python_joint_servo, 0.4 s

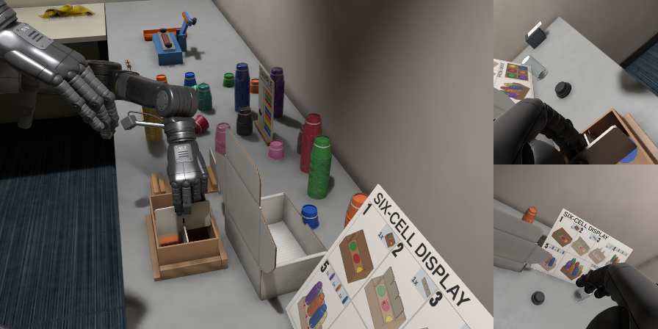R joints 120 41 -68 98 -96 106 -125, 464 -185 439, 0 0 -100, 100 0 0, 96, tips 15 -12 123, 21 106 124, 4 106 125, -13 107 122, -28 104 102. L joints 79 28 -71 77 95 -63 -33, 563 45 120, 3 -5 -100, -26 96 -6, 0, tips 15 -38 124, 23 -52 125, 6 -51 125, -10 -43 56, -22 -42 51. Torso joints 259. Base. Camera 729 -765 745, -3 84 -54, 100 4 0
right.servo_j([2.100, 0.722, -1.183, 1.717, -1.677, 1.849, -2.190])
right.gripper.move(0.096)
right.move_thumb(0.015, -0.012, 0.123)
right.move_index(0.021, 0.106, 0.124)
right.move_middle(0.004, 0.106, 0.125)
right.move_ring(-0.013, 0.107, 0.122)
right.move_little(-0.028, 0.104, 0.102)
left.servo_j([1.385, 0.493, -1.235, 1.350, 1.650, -1.105, -0.577])
left.gripper.move(0.000)
left.move_thumb(0.015, -0.038, 0.124)
left.move_index(0.023, -0.052, 0.125)
left.move_middle(0.006, -0.051, 0.125)
left.move_ring(-0.010, -0.043, 0.056)
left.move_little(-0.022, -0.042, 0.051)
torso.move(0.259)
base.move(0.000, 0.000, 0.000)

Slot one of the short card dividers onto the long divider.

left.servo_j([1.369, 0.489, -1.235, 1.340, 1.649, -1.099, -0.600])
left.move_thumb(0.018, -0.066, 0.111)
left.move_index(0.020, -0.039, 0.120)
left.move_middle(0.004, -0.037, 0.117)
left.move_ring(-0.010, -0.043, 0.057)
left.move_little(-0.021, -0.041, 0.052)
